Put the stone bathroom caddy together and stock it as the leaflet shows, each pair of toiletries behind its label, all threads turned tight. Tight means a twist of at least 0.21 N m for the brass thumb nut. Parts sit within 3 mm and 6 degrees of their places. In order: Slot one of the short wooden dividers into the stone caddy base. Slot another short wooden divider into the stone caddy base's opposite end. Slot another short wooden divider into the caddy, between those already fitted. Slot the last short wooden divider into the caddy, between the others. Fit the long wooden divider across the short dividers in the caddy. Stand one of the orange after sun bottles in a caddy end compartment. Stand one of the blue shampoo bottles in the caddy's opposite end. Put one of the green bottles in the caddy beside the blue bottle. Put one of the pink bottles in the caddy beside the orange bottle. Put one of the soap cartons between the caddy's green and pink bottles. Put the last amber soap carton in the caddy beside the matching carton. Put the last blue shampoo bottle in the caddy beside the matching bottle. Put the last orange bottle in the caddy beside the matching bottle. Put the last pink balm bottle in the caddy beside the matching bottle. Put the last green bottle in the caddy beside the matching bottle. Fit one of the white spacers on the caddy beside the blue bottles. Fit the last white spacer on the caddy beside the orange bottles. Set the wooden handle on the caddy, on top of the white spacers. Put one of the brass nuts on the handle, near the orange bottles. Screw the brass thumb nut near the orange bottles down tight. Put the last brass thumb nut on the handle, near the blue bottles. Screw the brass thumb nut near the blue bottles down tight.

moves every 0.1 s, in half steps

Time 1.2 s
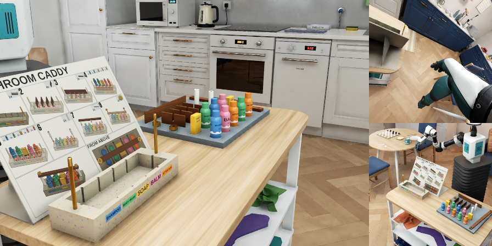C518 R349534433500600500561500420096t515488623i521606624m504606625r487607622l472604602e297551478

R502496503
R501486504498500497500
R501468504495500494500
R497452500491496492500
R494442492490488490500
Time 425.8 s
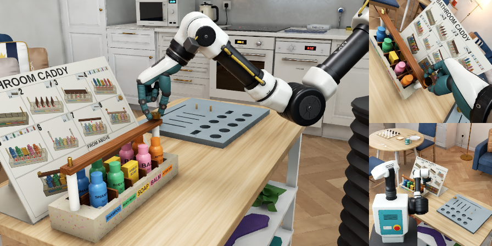C518 R483566471500600498400500497004t504533624i529559626m507545569r490542561l479541556e575562471

Rt512508498i493491496
R505502496t512509497i492490495
Rt512510497i493489496
Rt512512497i494488496
Rt510513496i496487496
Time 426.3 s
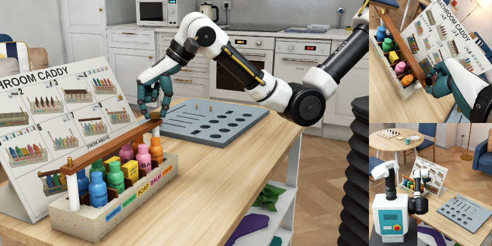C518 R483566471500600498400500497011t512528625i519564626m507545569r490542561l479541556e576562471

Rt509514496
Rt504499499i498500499
Rt502496500i499504500
Rt500496500i500504500
Rt494498500i505502500
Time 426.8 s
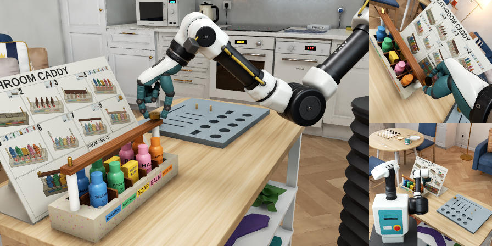C518 R483566471500600498400500497016t517525625i515568626m507545569r490542561l479541556e576562471

Rt488501500i512498500
Rt484506500i516494500
Rt487508500i512492500
Rt495509499i504491499
Rt504511499i496489498
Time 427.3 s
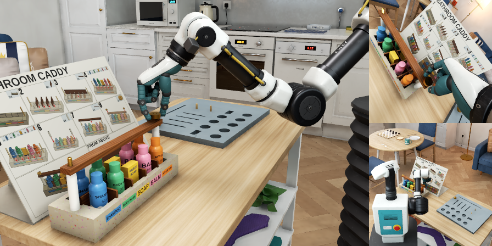C518 R483566471500600498400500497007t500531625i532561626m507545569r490542561l479541556e576562471

Rt510513498i493487496
Rt511508500i493489497
Rt511507499
Rt511507499i493490496
Rt511508498i493490496
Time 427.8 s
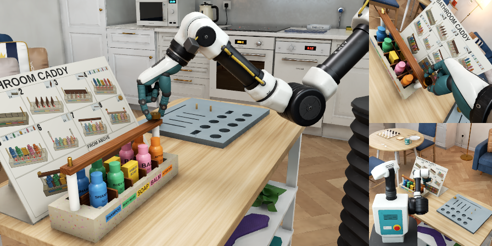C518 R483566471500600498400500497005t505533625i528561626m507545569r490542561l479541556e576562471

Rt511509497i492489495
Rt512510496i493489495
Rt511511496i493488495
Rt510512496i495487496
Rt508513496
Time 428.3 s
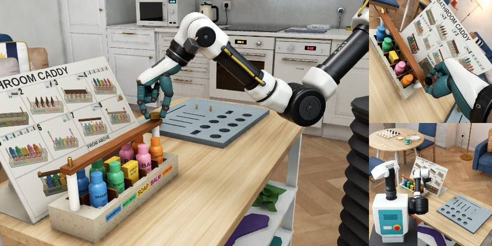C518 R483566471500600498400500497011t515529625i517564626m507545569r490542561l479541556e576562472

R504500495t503499500i498500500
Rt501496500i499503500
Rt500495500i499504500
Rt497496500i503503500
Rt490499500i509500500
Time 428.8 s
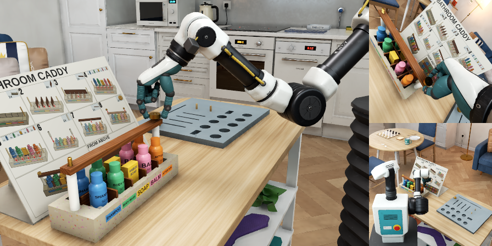C518 R483566471500600498400500497017t517524625i515568626m507545569r490542561l479541556e576562471

Rt484504500i514496500
Rt484508500i514493500
Rt492509499i508492499
Rt502511499i500490498
Rt509513499i494487497
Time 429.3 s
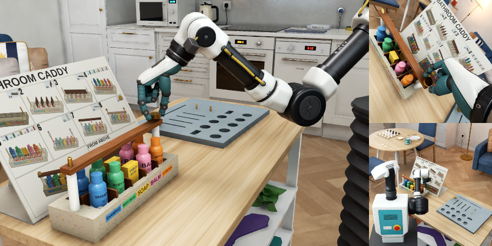C518 R483566471500600498400500497004t501533624i531559625m507545569r490542561l479541556e576562471

Rt510512499i493488497
Rt510507499i493491497
Rt511507499
Rt511507498i493491496
Rt512508498i494491496
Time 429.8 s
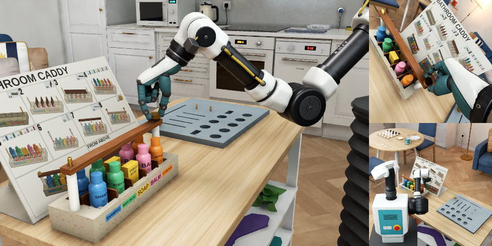C518 R483566471500600498400500497005t505532625i527560626m507545569r490542561l479541556e576562471

Rt512509497i493490496
Rt512510497i493489496
Rt512512496i494488496
hold
Rt508514496i499487496
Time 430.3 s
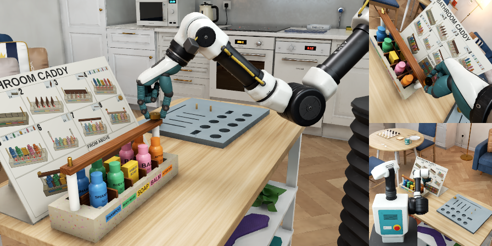C518 R483566471500600498400500497011t515528625i516564626m507545569r490542561l479541556e576562471

Rt503498499i498502499
Rt502496500i499505500
Rt499496500i500504500
Rt492498500i506502500
Rt486502500i513498500
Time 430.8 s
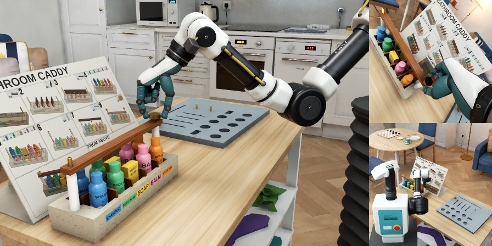C518 R483566471500600498400500497017t517524625i515568626m507545569r490542561l479541556e576562471

Rt483506500i515494500
Rt489508500i511492500
Rt498510499i503491499
Rt506512499i495488498
Rt510513498i493487496
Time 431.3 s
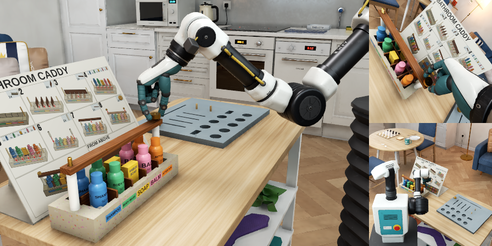C518 R483566471500600498400500497003t502534624i531559626m507545569r490542561l479541556e576562471

Rt511508500i494490497
Rt511508499i494490496
Rt511507498i493490496
Rt512508498i493490496
Rt512509497i492490496
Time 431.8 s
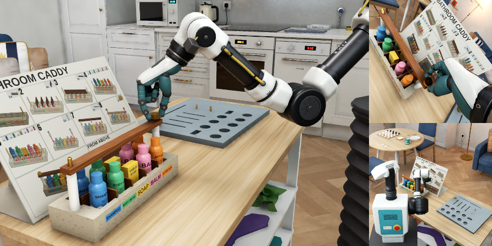C518 R483566471500600498400500497006t505532625i527561626m507545569r490542561l479541556e576562471

Rt513510497
Rt512512496i493488495
Rt511513496
Rt509514496i497486496
Rt505500500i498500500
